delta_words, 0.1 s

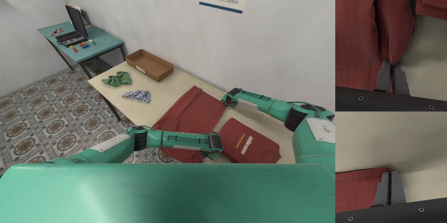R 496 743 582, 25 93 29, 75 0 -66, 3. L 222 743 185, -1 100 1, 75 1 -66, 5. Base. Head 0 55. Camera 1561, 0 82 57, 100 0 0

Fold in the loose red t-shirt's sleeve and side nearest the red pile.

R right 1 up 8 tipaway 0 open 1 L right 3 up 12 near 3 tipaway 0 open 2 B500500500
